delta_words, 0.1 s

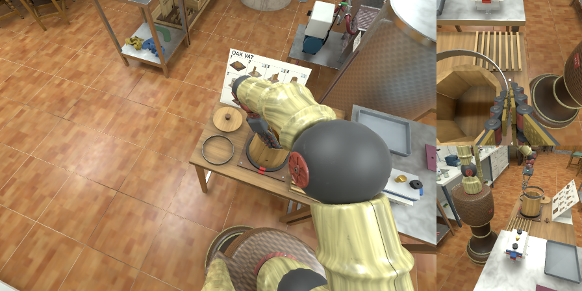R 220 709 356, 50 83 -26, -36 -8 -93, 1. Base. Camera 1758, 0 90 44, 100 0 0

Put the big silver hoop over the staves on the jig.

R right 1 down 3 away 1 tipnear 2 close 1 B500500500
